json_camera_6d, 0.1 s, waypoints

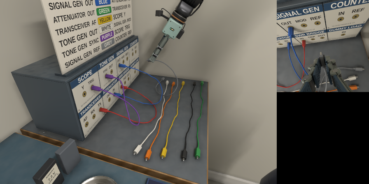R 71 -164 768, -47 70 55, 22 -51 83, 14. Camera 440, -3 -86 -51
{"arm": {"position": [0.071, -0.164, 0.768], "rotation": [-0.857, -0.509, -0.083, 0.221, -0.507, 0.833], "gripper": 0.014}}

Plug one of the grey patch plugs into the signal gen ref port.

{"arm": {"position": [0.020, -0.169, 0.782], "rotation": [-0.831, -0.556, -0.014, 0.322, -0.501, 0.803], "gripper": 0.000}}
